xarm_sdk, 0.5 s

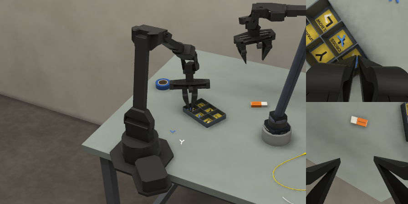R 288 -39 156, 6 -5 -100, 5 100 -5, 66. L 251 229 20, -23 7 -97, 30 95 0, 3. Camera -1256 730 1120, 81 -19 -56, -27 -96 -5
right.set_servo_cartesian([287.9, -39.4, 156.2, -177.3, 3.8, 177.4])
right.set_gripper_position(850)
left.set_servo_cartesian([251.0, 229.3, 20.2, -179.7, -13.6, 162.4])
left.set_gripper_position(38)

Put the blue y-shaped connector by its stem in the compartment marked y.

right.set_servo_cartesian([287.9, -39.4, 156.3, -177.3, 3.8, 177.4])
left.set_servo_cartesian([249.9, 230.6, 22.5, -179.9, -13.8, 162.6])
left.set_gripper_position(231)
